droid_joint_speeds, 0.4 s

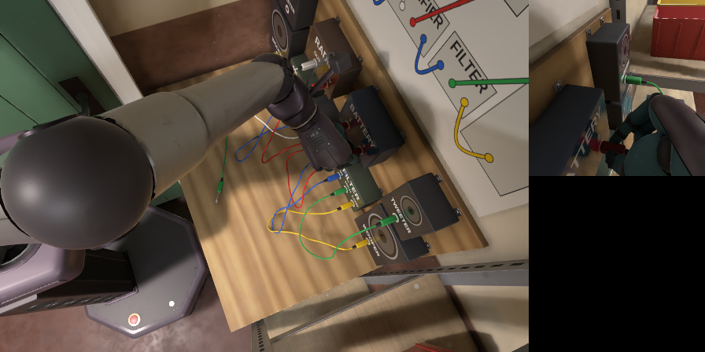R joints 25 53 44 92 78 -67 -8, 682 -79 287, 63 -4 -78, -5 -100 1, 0, tips 14 39 123, 15 60 126, 6 45 63, -10 43 56, -22 42 51. Torso joints 839. Base. Camera 405 -233 892, 15 27 -95, 92 -38 4

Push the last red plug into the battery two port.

[0.05, -0.04, 0.00, 0.08, -0.01, 0.02, 0.03, 1.00, -0.008, -0.016, 0.013, -0.004, 0.019, 0.016, 0.000, 0.000, 0.000, 0.000, 0.000, 0.000, 0.000, 0.000, 0.000, 0.000, 0.000, 0.000, 0.000]
